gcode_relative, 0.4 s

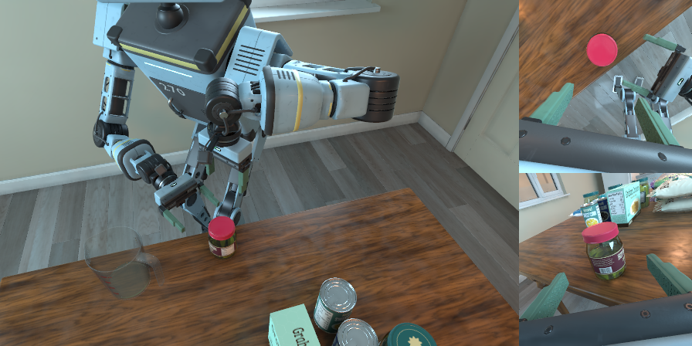R 392 233 70, 24 95 -18, 97 -25 0, 110. L 367 315 227, 0 -4 -100, -12 -99 4, 86. Camera 825 647 777, -64 -34 -69, -48 88 1

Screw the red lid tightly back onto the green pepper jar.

T1 G91 G1 X-0.7 Y-3.0 Z1.9
T2 G91 G1 X-0.2 Y-0.2 Z0.4
